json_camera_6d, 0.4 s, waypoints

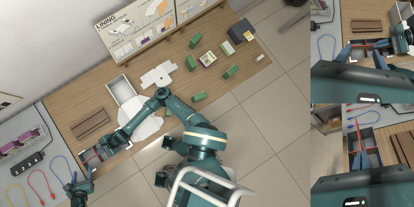R -305 268 1127, -65 50 57, -54 -83 12, 2. L -357 337 1008, -19 -54 82, 96 -28 4, 64. Base. Camera 1267, 0 -14 -99
{"right": {"position": [-0.305, 0.268, 1.127], "rotation": [-0.534, 0.235, -0.812, -0.542, -0.832, 0.115], "gripper": 0.002}, "left": {"position": [-0.357, 0.337, 1.008], "rotation": [-0.205, -0.797, -0.569, 0.960, -0.275, 0.040], "gripper": 0.064}, "base": [0.000, 0.000, 0.000]}

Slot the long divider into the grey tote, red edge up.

{"right": {"position": [-0.310, 0.276, 1.175], "rotation": [-0.551, 0.246, -0.797, -0.541, -0.833, 0.116], "gripper": 0.000}, "left": {"position": [-0.360, 0.338, 1.010], "rotation": [-0.207, -0.796, -0.569, 0.960, -0.276, 0.037], "gripper": 0.064}, "base": [0.000, 0.000, 0.002]}
